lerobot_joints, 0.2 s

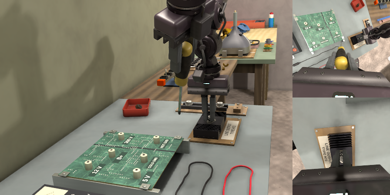R joints 87 18 -114 92 -65 -4 -96, 443 -54 51, 0 0 -100, 98 -18 0, 8. L joints 116 69 -114 110 -61 25 104, 485 219 274, 13 -48 -86, -58 -74 33, 30. Torso joints 731. Base. Camera 421 832 397, 21 -93 -30, -98 -20 -8
{"right_j1.pos": 86.9, "right_j2.pos": 18.1, "right_j3.pos": -114.0, "right_j4.pos": 92.0, "right_j5.pos": -65.3, "right_j6.pos": -4.0, "right_j7.pos": -96.2, "right_grip.pos": 7, "left_j1.pos": 116.2, "left_j2.pos": 68.5, "left_j3.pos": -113.5, "left_j4.pos": 110.0, "left_j5.pos": -60.8, "left_j6.pos": 24.9, "left_j7.pos": 103.9, "left_grip.pos": 28, "t1.pos": 731.0, "forward.pos": 0.0, "left.pos": 0.0, "turn_left.pos": 0.0}

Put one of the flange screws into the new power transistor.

{"right_j1.pos": 86.9, "right_j2.pos": 18.1, "right_j3.pos": -114.0, "right_j4.pos": 92.0, "right_j5.pos": -65.3, "right_j6.pos": -4.0, "right_j7.pos": -96.2, "right_grip.pos": 17, "left_j1.pos": 116.3, "left_j2.pos": 68.6, "left_j3.pos": -113.5, "left_j4.pos": 110.1, "left_j5.pos": -60.8, "left_j6.pos": 24.9, "left_j7.pos": 103.9, "left_grip.pos": 0, "t1.pos": 731.1, "forward.pos": 0.1, "left.pos": 0.0, "turn_left.pos": 0.0}
